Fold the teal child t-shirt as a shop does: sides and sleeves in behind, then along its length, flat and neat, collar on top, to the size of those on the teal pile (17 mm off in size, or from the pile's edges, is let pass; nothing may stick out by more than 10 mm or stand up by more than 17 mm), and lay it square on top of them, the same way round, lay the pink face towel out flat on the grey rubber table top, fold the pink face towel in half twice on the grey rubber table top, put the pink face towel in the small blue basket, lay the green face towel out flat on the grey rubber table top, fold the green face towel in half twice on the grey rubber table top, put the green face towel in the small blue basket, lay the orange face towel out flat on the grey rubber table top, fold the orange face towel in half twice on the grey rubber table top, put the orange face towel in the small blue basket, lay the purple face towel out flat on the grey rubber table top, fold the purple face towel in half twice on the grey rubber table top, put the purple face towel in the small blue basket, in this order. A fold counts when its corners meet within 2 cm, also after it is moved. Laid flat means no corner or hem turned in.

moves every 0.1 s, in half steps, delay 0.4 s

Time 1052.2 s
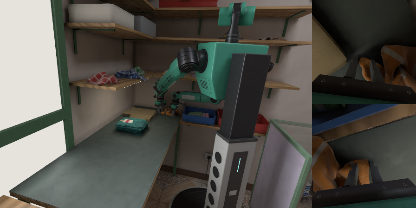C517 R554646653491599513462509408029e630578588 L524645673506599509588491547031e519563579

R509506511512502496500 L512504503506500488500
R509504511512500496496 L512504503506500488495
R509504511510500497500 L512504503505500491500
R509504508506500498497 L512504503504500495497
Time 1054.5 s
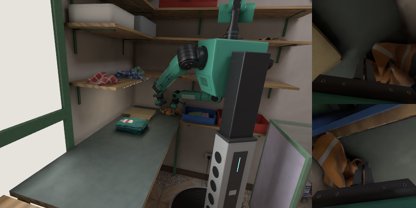C517 R555642657496597525463522410004e631574587 L528641675517597515586478546004e517560577

R503496498
R504494495501502502500 L502494496502498499500
R503490490504506499500 L502490496501492494500
R501484484506510495500 L501484494501486492500
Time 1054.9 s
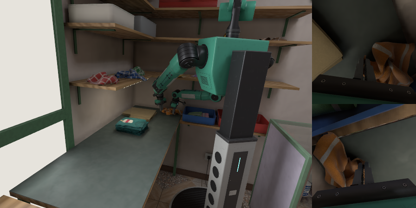C517 R555641656496597525463522410004e631573587 L527640675517597515586478546004e517559577

R501476479509514493500 L497478492500480487500
R502470476511516491500 L496474488501476484500
R504468476511518491500 L496470485502474483500
R506466475511518491500 L496468482502474483500
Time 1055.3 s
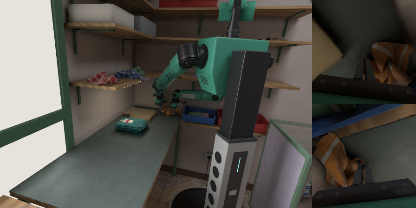C517 R555640656496596526461523411004e632574586 L527639675518597516584476548004e516560576

R508464474511518491500e501498504 L495466481502474483500
R509462475511514491500e506494511 L497464480503474485500
R510460477514506492500e509500505 L497464480508476484500
R510458477515496491500 L494460476513480485500
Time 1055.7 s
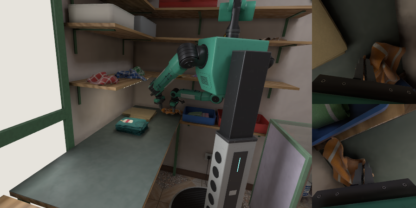C517 R555635651505594533453532418004e631576583 L526634673525595520572468562004e509563570

R514454476519488488500 L494454469517482486500
R517450476520484487500 L490450465520482487500
R522450476520482487500 L489448460522482486500
R520454477519484488500e528514496 L489450460519484488500
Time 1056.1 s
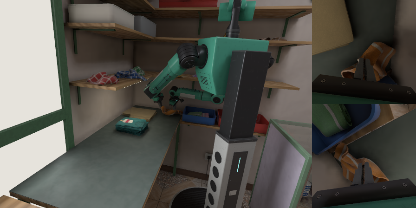C517 R556628647514591540448541425004e633577583 L525628670531591527557459572004e501567560

R516462482515488491500e518510494 L491460469514488492500
R513476490511492494500 L495476481509492495500
R506488498 L501490492
L502496499
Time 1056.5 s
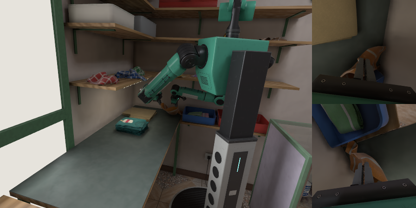C517 R559617641517582555461557428004e640580584 L522617661536581546539442572004e492572543

hold
hold
hold
hold
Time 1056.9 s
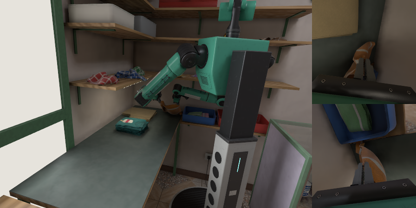C517 R562611638516576563468564431004e643581583 L521611657536576554532436570004e488573535

R502498496
hold
hold
L503496498502500499500
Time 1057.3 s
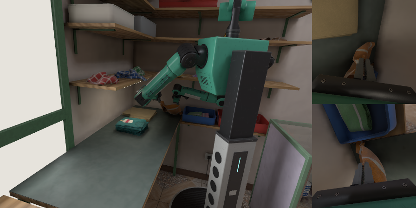C517 R561611638516576563468564431004e643581583 L521611657536577554532436570004e488573535

hold
L502498499
B499500500
B491502500
B478506501
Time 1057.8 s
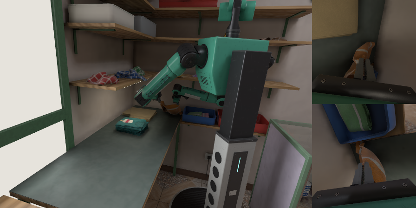C517 R561611638516576563468564431004e643581583 L521611657536576554532436570004e488573535

B464509501
B453512501
B446514502
B445514502
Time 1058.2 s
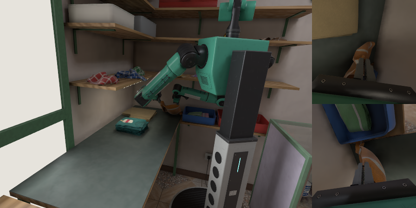C517 R561612638516576562468564430004e643581581 L521612656536576554532436570004e488573533

B448513502
B455511501
B465509501
B479506501
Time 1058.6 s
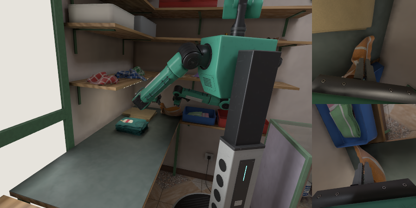C517 R560611616516576563468564431004e642581562 L519611635536576554532435569004e487573512

hold
hold
hold
hold
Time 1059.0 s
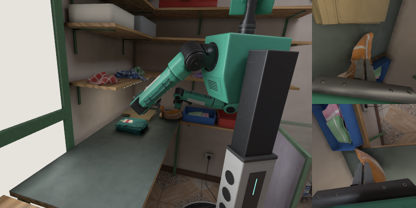C517 R559611595516576563468565430004e641581541 L519611614536576554531435570004e487573492

hold
hold
hold
hold
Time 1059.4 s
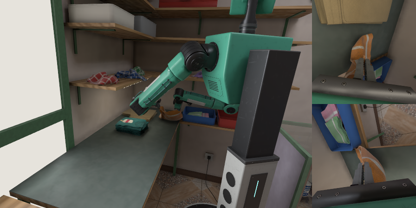C517 R559612595516576563468564430004e641581540 L518612613536576554531436570004e487573490

hold
hold
hold
R517484492504494499500 L507482487504494499500
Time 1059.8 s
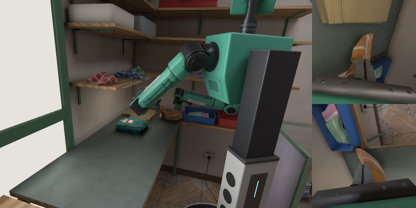C517 R559611594516576563468564430004e641581539 L518611612536576554531435570004e486573490

R531470491509488498500 L514468476509488498500
R547454489513482497500 L522454463513482497500
R553444487516478495500 L526444455516476495500
R553442487518476494500 L526440452519474495500
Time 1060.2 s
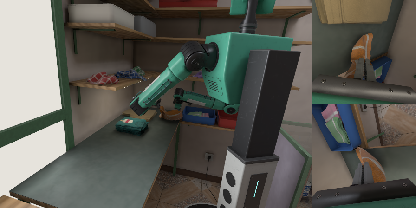C517 R559611594516576563468564430004e641581539 L518611612536576554531436570004e486573490

R550442489518476494500 L526442452518476496500
R545442490518476494500 L523442452516476495500e525530445
R541444491516474495500 L525442450516474495500
R537444492513474497500 L525444448514472499500
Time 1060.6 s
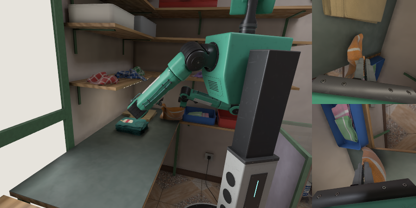C517 R566604592510571570477570432004e654583542 L521604607530571563523430568004e485576479

R534444491510472500500 L524444446511472501500
R531446494508472501500e566472527 L523444444508472501500
R528446496508470501500 L521446443508470501500
R523446497507470499500 L521446443508470501500
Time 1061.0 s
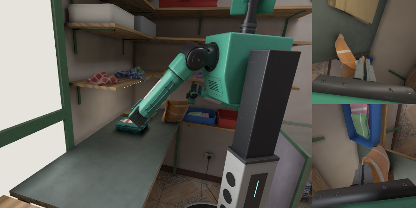C517 R576591590498561579492579439004e670581547 L526591596520561577508421561004e489582466

R522448498507472499500 L521448443507472502500
R517458499507478502500 L517460454506478501500e558526493
R510472500504484502500 L513472467503484500500
R504484499 L505486484503492500500
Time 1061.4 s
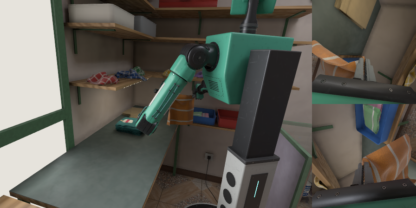C517 R584578588479554582506584446004e684575553 L531578582500554584494416554004e500589458

R500494500502498499500 L501496494
R499500498 L499500498
hold
hold
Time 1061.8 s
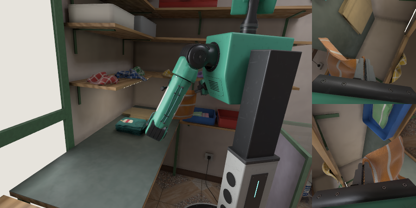C517 R587569588464550579514586452004e695570556 L535569572485550585485414548004e511595455

hold
hold
R500500497
L500500497
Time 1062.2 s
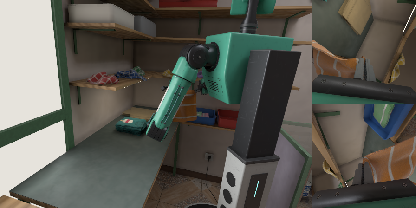C517 R587569588464550579515586452004e695569556 L535569572484550585485413548004e512595455

hold
L502498496500498500500
hold
L502498499
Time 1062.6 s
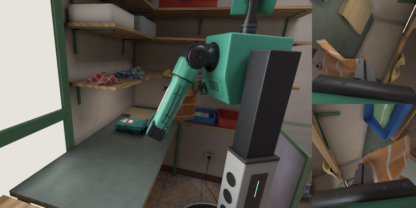C517 R587569588464550579515586452004e695569556 L535569572485550585485413548004e512595455

hold
hold
hold
hold
